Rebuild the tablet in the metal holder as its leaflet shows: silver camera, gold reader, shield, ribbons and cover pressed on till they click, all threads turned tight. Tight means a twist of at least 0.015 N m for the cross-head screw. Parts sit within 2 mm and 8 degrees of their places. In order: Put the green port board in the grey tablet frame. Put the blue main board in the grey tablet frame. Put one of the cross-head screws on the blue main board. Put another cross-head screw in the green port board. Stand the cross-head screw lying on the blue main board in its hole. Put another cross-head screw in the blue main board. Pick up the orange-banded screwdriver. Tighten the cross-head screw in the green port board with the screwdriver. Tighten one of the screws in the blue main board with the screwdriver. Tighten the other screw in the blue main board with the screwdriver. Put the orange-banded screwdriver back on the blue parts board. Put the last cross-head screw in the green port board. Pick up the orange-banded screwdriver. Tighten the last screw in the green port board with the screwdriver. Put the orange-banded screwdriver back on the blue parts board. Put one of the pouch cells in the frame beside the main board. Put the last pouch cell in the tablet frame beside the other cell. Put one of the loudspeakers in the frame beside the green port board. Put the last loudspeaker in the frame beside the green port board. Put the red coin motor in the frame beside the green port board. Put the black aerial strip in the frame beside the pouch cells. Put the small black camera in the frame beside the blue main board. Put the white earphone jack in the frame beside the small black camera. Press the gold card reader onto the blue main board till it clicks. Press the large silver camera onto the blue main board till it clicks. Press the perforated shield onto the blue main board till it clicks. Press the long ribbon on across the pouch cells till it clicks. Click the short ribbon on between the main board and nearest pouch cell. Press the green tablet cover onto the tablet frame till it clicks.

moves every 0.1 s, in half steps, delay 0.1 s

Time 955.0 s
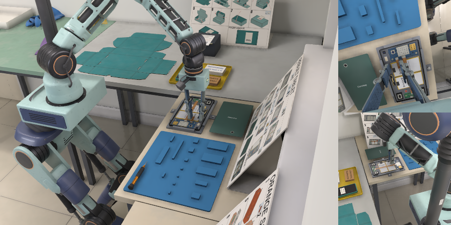C534 R515702541500600500407500537046e455593592

R589494496501500498540e544542479
R593498496501500498540
R591504495501500498540
R580510496501498498537
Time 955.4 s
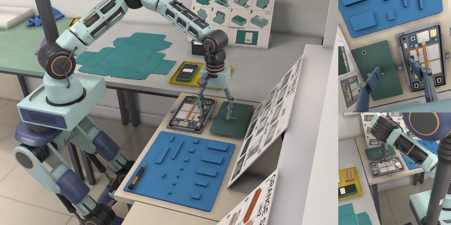C534 R535702540500600500407500537103e465604586

R563512497
R543514499
R526516497
R513510500
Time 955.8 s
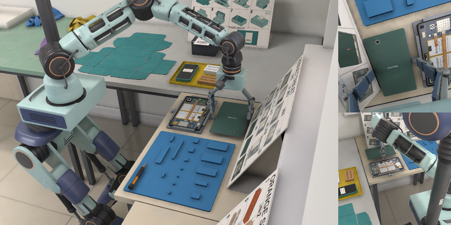C534 R545705539500600500407500536126e471611580

hold
hold
hold
R500504500
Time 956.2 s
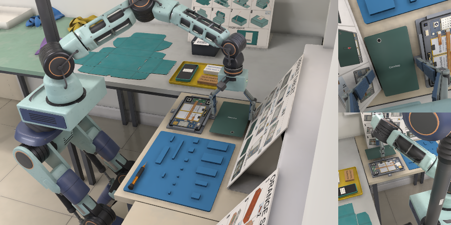C534 R545705539501600500407500536126e471611580

R500508500500502500500
R500510500
R500510500
R500508500
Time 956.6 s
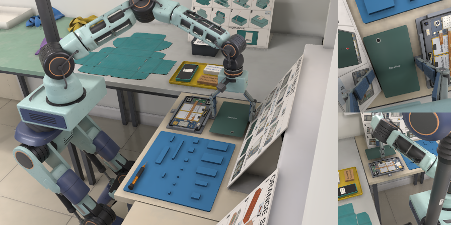C534 R545707539501600500407500537126e471612580

R500506500
hold
hold
R500500500500500500492
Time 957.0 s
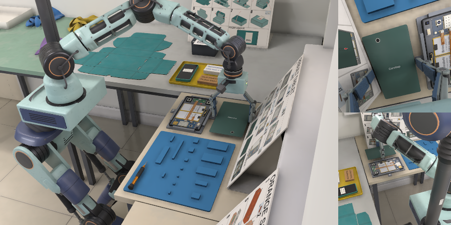C534 R545708540501600500407501537125e471612580

hold
hold
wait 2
R498490499
R492478503
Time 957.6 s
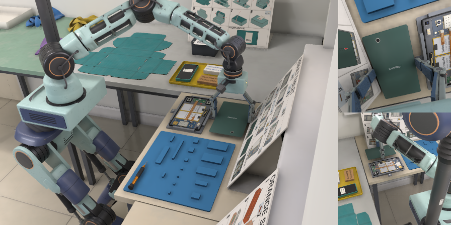C534 R545707540501600500407501537120e471611580

R470474512e481476526
R447478521
R428484529
R415490534
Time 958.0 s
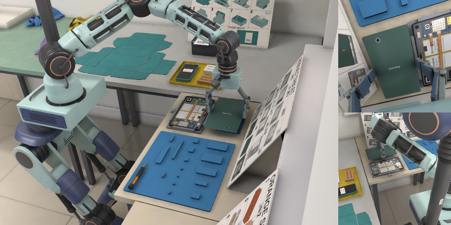C534 R537703543501600500407501537120e464603588

R407496535
R408502533e442460545
R423508530
R437512525
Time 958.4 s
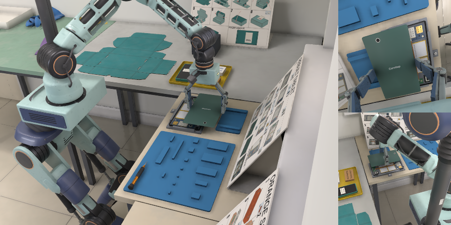C534 R517703550502600501407501537120e451593597

R456512517
R475514510
R489510504
hold
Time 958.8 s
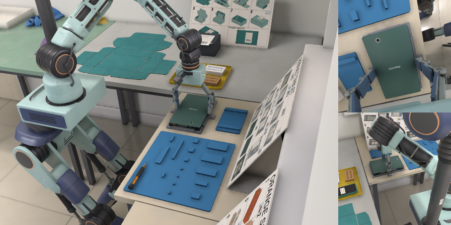C534 R509705554501600501407501537120e448591599

R500500500499500502500
hold
hold
R500502500
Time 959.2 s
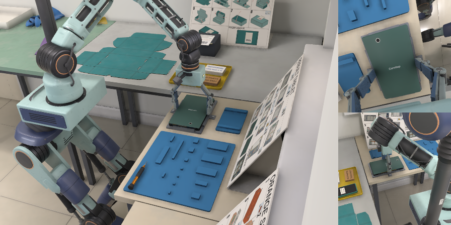C534 R509706554500600500407500537120e448592599

R499506502
R501506503
R502504501
R500502500
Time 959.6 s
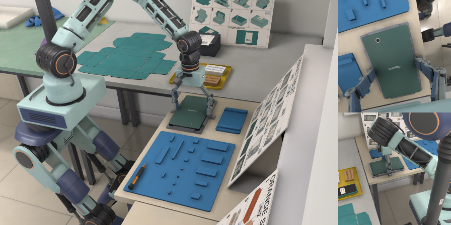C534 R509707554500600500407500537120e448592599

R500502500500500500505
hold
R500500500
hold
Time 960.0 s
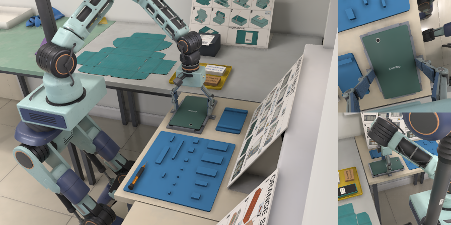C534 R509707554500600500407500537125e449592599

hold
hold
R500484500
R500470500
R500474500
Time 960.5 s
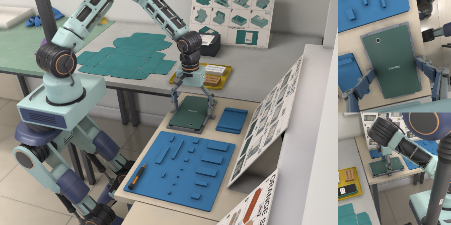C534 R509705554500600500407500537125e447590599

R500486500
hold
hold
hold
